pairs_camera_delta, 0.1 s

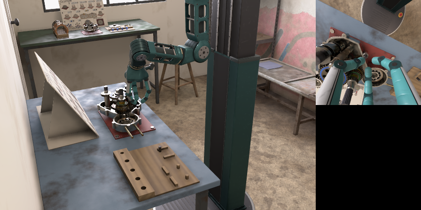R -83 -23 1346, 3 90 43, 32 40 -86, 21, tips 0 -19 152, 16 10 152, -17 10 153. Base. Camera 1451, -3 -90 -43

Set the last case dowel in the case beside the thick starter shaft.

position x=+10 y=+13 z=-28 rotation rx=-0.3 ry=-7.3 rz=-3.4 grip=-1 thumb thumb_x=+0 thumb_y=+0 thumb_z=+0 index index_x=+0 index_y=+0 index_z=+0 middle middle_x=+1 middle_y=+0 middle_z=+0
